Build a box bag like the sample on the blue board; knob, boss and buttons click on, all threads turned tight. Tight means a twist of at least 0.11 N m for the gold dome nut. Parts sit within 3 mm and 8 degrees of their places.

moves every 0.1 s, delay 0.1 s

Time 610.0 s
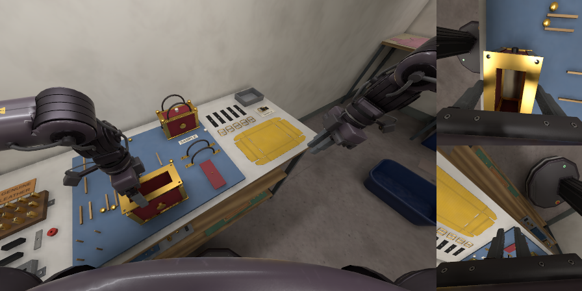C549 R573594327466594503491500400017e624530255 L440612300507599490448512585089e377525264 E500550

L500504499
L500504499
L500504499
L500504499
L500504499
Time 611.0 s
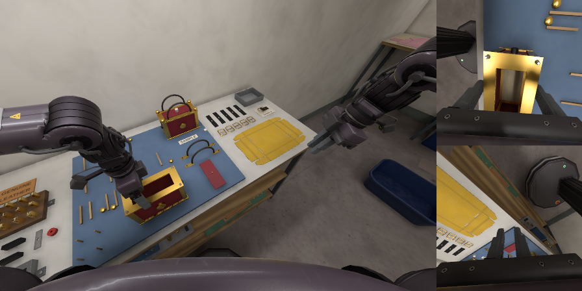C549 R573594327466594503491500400017e624530256 L440616300506599490448512585089e377526266 E500550

hold
hold
hold
hold
L499499499500500500510
hold
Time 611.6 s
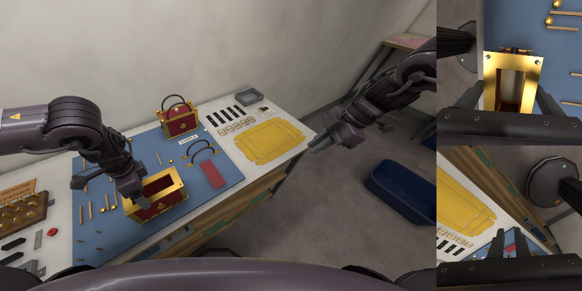C549 R573594327466594503491500400017e624530255 L440616300506599490448512585089e377527266 E500550

hold
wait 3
L500500499
hold
hold
L499493499
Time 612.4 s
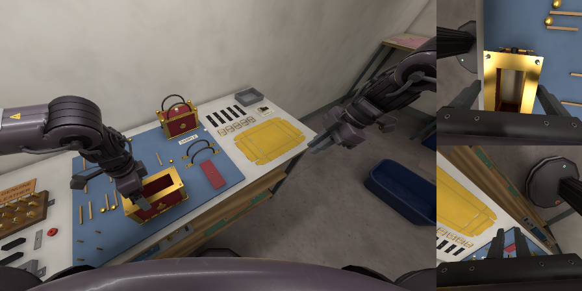C549 R573594327466594503491500400017e624530255 L440616300507599490448512585099e377527266 E500550

L499487500500501500460
L501481506502504500460
L504479513503508500460
L510485526506517501500
L517493538510526502460e524478526
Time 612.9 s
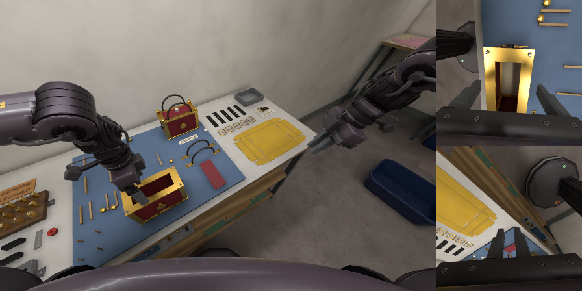C549 R573594327466594503491500400017e624530256 L440609303506600492454510588092e378524266 E500550

L520498543511531503460e529478529
L521499544511532504462e530482528
L521498544510532505500
L520498544510532507500
L520498544510531508500
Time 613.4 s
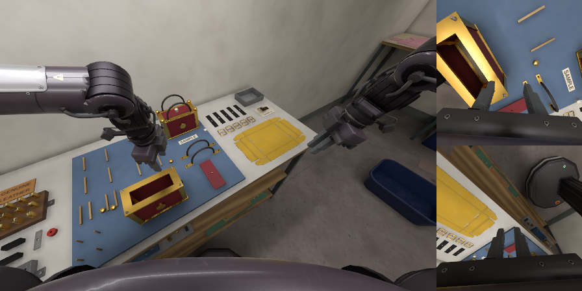C549 R573594327466594503491500400017e624530255 L452606329499599511516490598036e397512283 E500550

L520498544510531509500e530498524
L520498544509531510500e531501523
L519498544509531511500e534498520
L519498544508531512500
L519498544508530514500
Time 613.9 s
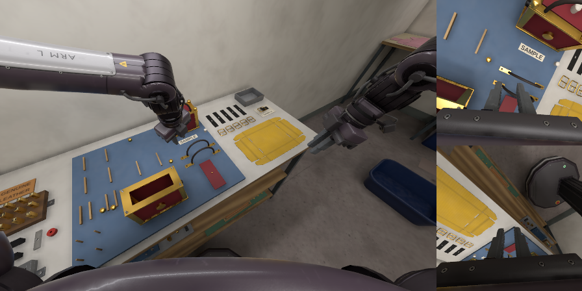C550 R573594327466594503491500400017e624530255 L464606354492595530571484569025e416510294 E500550

L519501542507527513500
L517505539506523512500e532513517
L515512535504517510500e529519518
L513519531503511507500e525527519
L512525527502506503500e521532518
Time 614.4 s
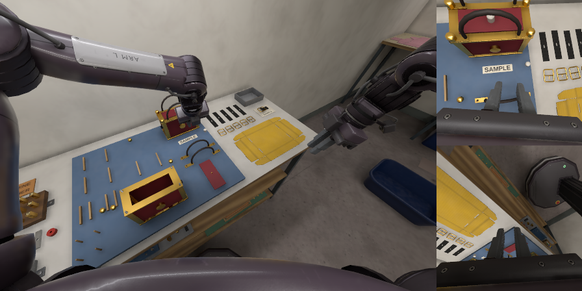C550 R573594327466594503491500400017e624530255 L475610376487589543595499531025e433517303 E500550

L510530524
L509531522
L509529520e520535511
L508525517e517533508
L505520513
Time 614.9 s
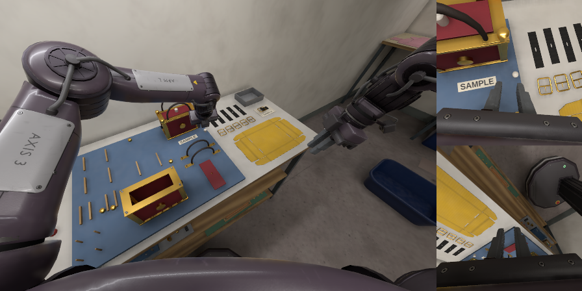C550 R573594327466594503491500400017e624530255 L481624388487589544596500528025e442531309 E500550

L503513508
L501507503
L500502501501500500500
hold
hold
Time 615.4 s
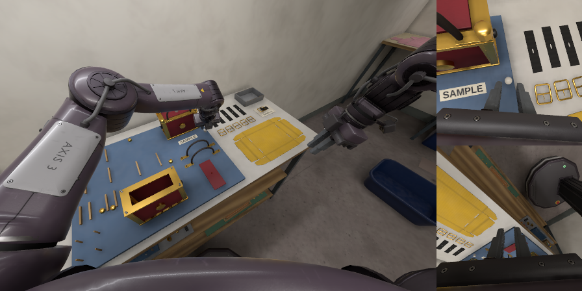C550 R573594327466594503491500400017e624530255 L483631393487588545596500528025e447538310 E500550

hold
hold
L498499498
L497499498
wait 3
L499501499
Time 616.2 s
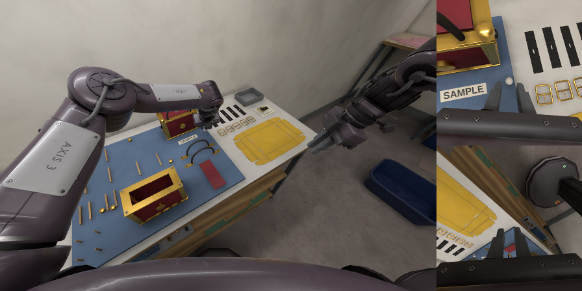C550 R573594327466594503491500400017e624530255 L483631393487588545596500528025e446538310 E500550

L499504501e504510501
L498509503e504517502
L496512505e507518502
L496514506e508519501
L497513506e509516500
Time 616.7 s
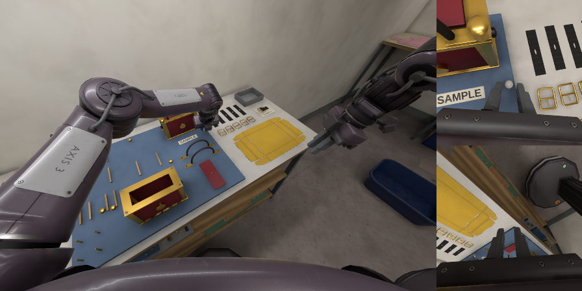C550 R573594327466594503491500400017e624530255 L482636395487588545596500528025e447543311 E500550

L497510504
L498505501
L498501499
hold
L498500499500500500475
hold
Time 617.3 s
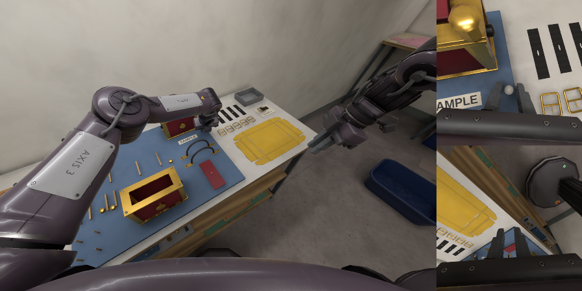C550 R573594327466594503491500400017e624530255 L481640397487588545596500528025e449547311 E500550

L499499498
hold
L499499498
hold
hold
hold
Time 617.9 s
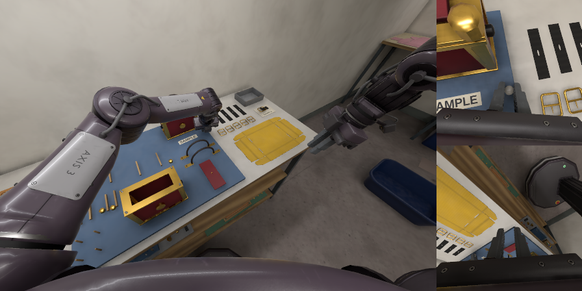C550 R573594327466594503491500400017e624530255 L481640397487588545596500528015e449548311 E500550

L499493498
L499485498
L499475496
L500467491
L501463482
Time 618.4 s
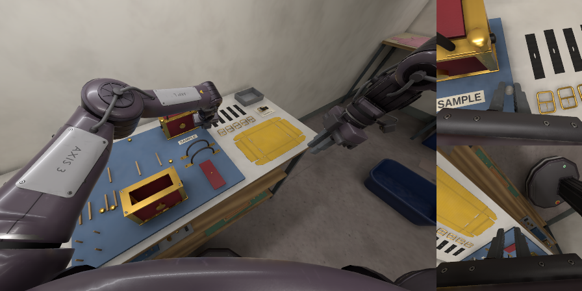C550 R573594327466594503491500400017e624530255 L482632396487588545596500528015e448543310 E500550

L502464473
L504469465
L506476458500501500500
L507486451499502500500e484480493
L508494445499503500500
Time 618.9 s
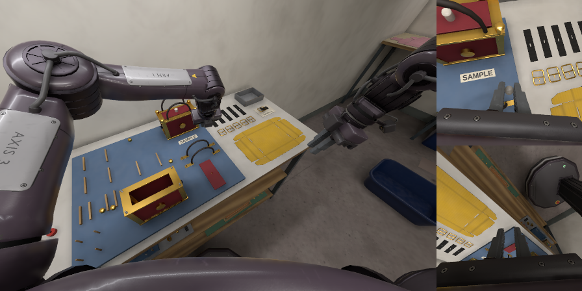C550 R573594327466594503491500400017e624530255 L485615376488588546597500526015e435526307 E500550

L509498441500503500500
L509500440500503500500
L509502441499503500500
L509506443499503500500e508489497
L508518451e518491499
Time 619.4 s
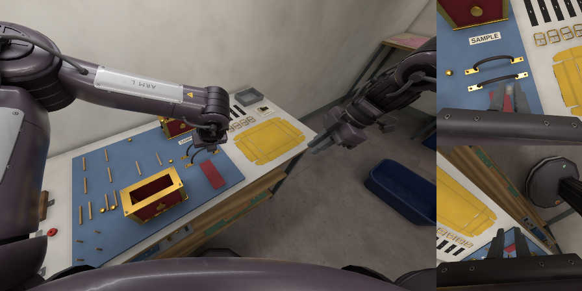C549 R573594327466594503491500400017e624530255 L490615347491588546598499521015e430523305 E500550

L506530460499501500500e520505504
L503531475
L500524490
L499516497500500500500
L499509498
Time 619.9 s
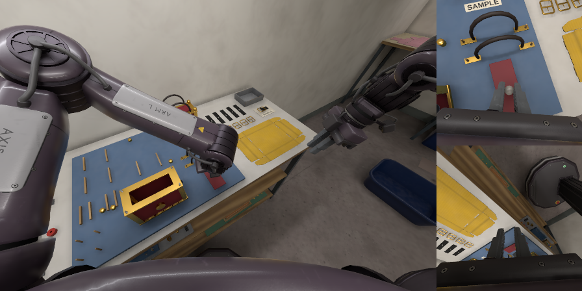C549 R573594327466594503491500400017e624530255 L492629333491589546598500519015e438524307 E500550

hold
hold
L499500499
hold
hold
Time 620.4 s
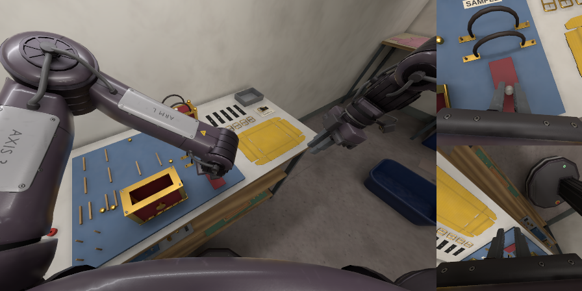C549 R573594327466594503491500400017e624530255 L492631333491588546598500519015e439526308 E500550

L499499499
hold
L499501499
L499503499
L499504499
L499504499
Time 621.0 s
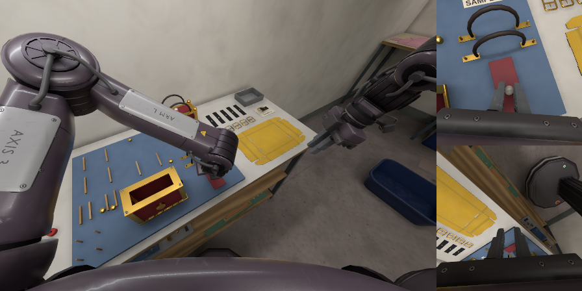C549 R573594327466594503491500400017e624530255 L492632333491588546598500519015e439526308 E500550

L499504499
L499505499
L499505499
L499505499
L499504499
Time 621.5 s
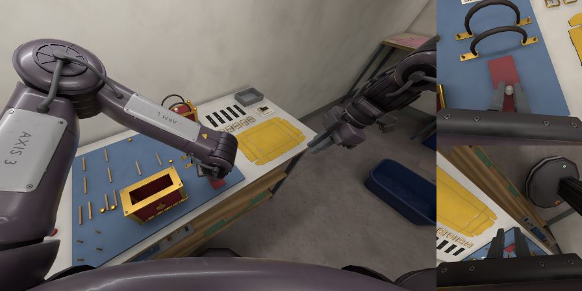C549 R573594327466594503491500400017e624530255 L492634333491588546598500519015e440528308 E500550

L499504499
L499505499
L499505499
L499504499
L499504499500501500500
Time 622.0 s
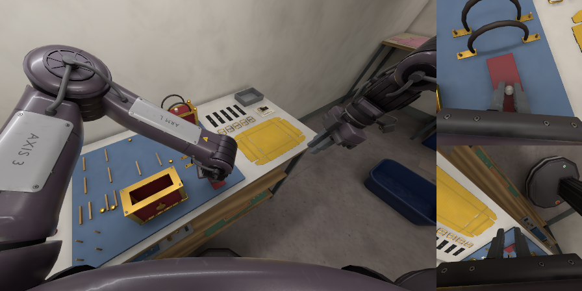C549 R573594327466594503491500400017e624530255 L492637333491588546598500519015e441530309 E500550

L498507499
L498508499
L499500500500500500500
hold
hold
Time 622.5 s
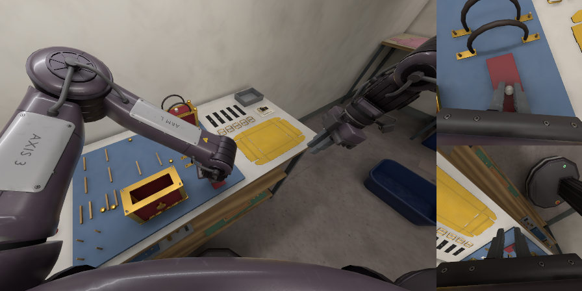C549 R573594327466594503491500400017e624530256 L492638333491588547598500518015e441531309 E500550

hold
L498499498500500500500
hold
hold
hold
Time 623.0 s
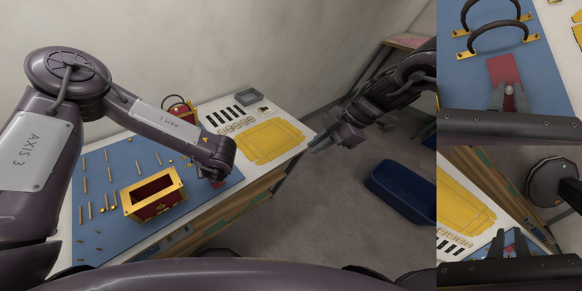C549 R573594327466594503491500400017e624530255 L492638333491588546598500518015e440530309 E500550

L499494499
L499486498
L497476498
L495468497
L490463494
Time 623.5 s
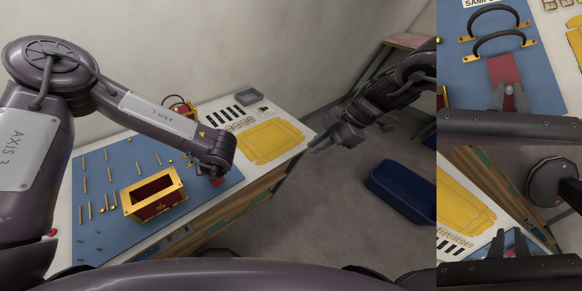C550 R573594327466594503491500400017e624530255 L491628332491588547598500518015e437525307 E500550

L485460491e481468485
L482458489e482461479
L481458488499499500500e479466477
L480462488499496500500e479469475
L479468488498493499500e482473474
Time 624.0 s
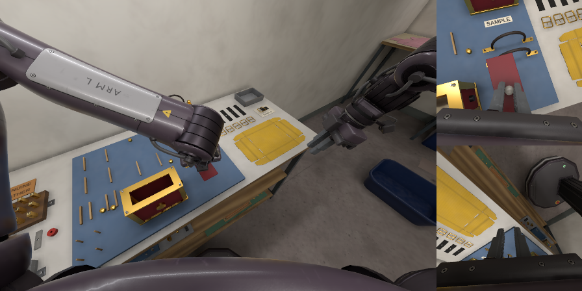C549 R573594327466594503491500400017e624530255 L483608328491588546598500519015e427510298 E500550

L478476487497487498500e487476476
L477484486496481497500e491483482
L477492485495475497500e497487486
L476498485495471497500e501490490
L476500485496469498500e501495495
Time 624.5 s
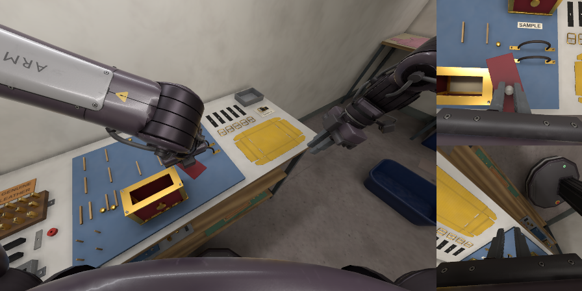C549 R573594327466594503491500400017e624530255 L471598321482592535585497552015e421498286 E500550

L476500484496468500500e504493494
L475499484497467501500e505494495
L476499484498467502500e505494495
L476499484499468503500e507494495
L476499484500468504500e504498500
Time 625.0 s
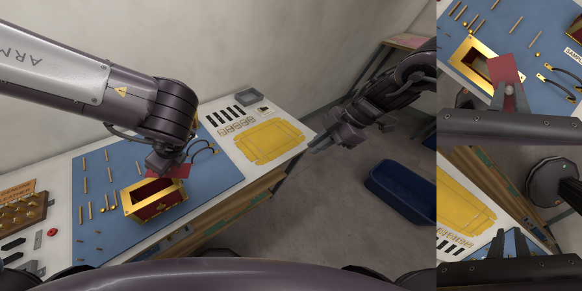C549 R573594327466594503491500400017e624530255 L457598312466593513538502592015e422494282 E500550

L476499484501468506500e506497500
L476501484501470507500e510496498
L480504486502477506500e505500501
L483508489502485504500e500505507
L489513493500492502500e500508510
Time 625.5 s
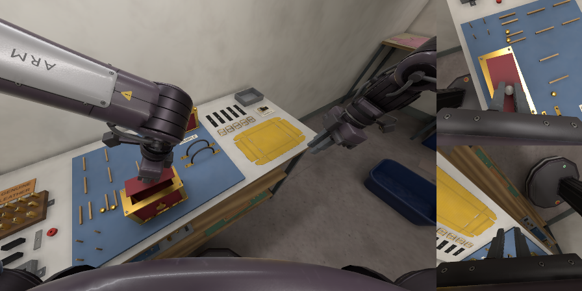C549 R573594327466594503491500400017e624530255 L445600304454588493484500599015e423493282 E500550

L495516497e503509512
L499513499
L500508499
L500504499
hold
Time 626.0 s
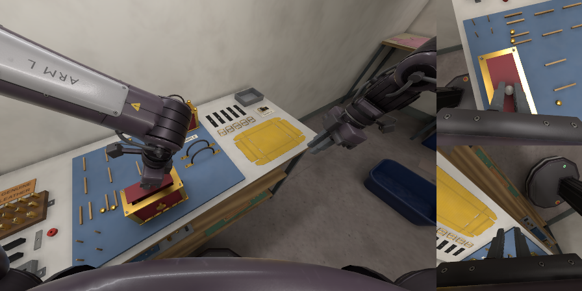C549 R573594327466594503491500400017e624530255 L444606304454588491482500598015e424496285 E500550

hold
hold
L499500499501500500500
L499502499
L499503498
L499504498
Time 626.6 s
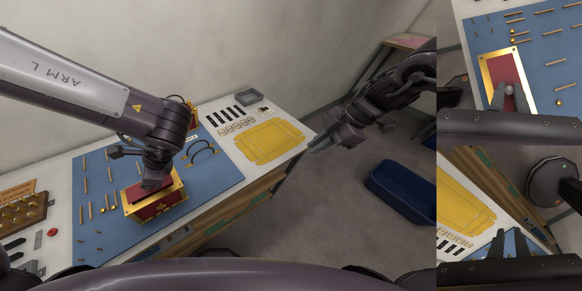C549 R573594327466594503491500400017e624530255 L444607304454588492482499598015e424497286 E500550

L499505499
L499505499501500499500
L499505499
L499505498
L499505498
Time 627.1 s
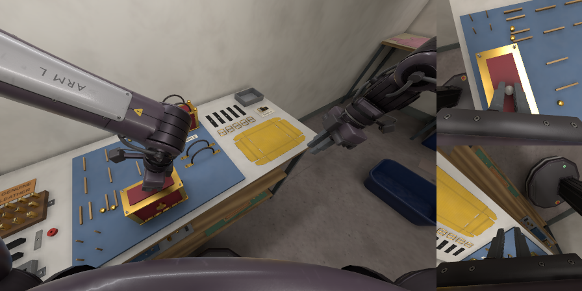C549 R573594327466594503491500400017e624530255 L444610304454589493482499598015e424498288 E500550

L499504499
L499503499
L499500499
hold
hold
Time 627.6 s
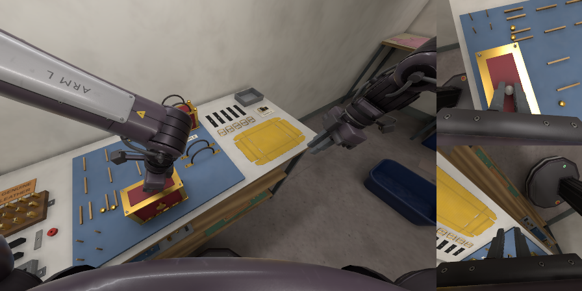C549 R573594327466594503491500400017e624530255 L444611304454589493482499598015e424499289 E500550

hold
hold
hold
L499500499500500500510
hold
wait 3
